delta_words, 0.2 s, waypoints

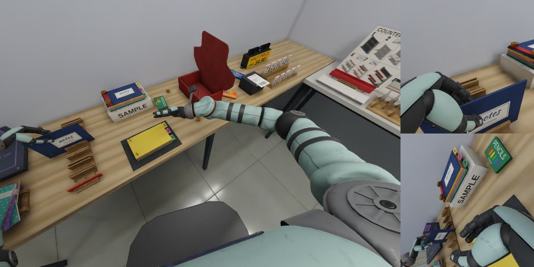R -155 396 360, -87 -22 -45, -46 71 54, 23, tips 13 22 105, 17 57 106, 4 58 105. L -548 441 269, 51 80 31, 57 -5 -82, 16, tips 13 -25 105, 18 -54 105, 3 -53 105. Base. Camera 544, 3 82 56, 100 -4 0

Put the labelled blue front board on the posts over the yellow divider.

R right 0 close 1t500500500i500500500m500500500 L right 0 tipaway 0 close 4t500496500i500503500m500502500 B500500500
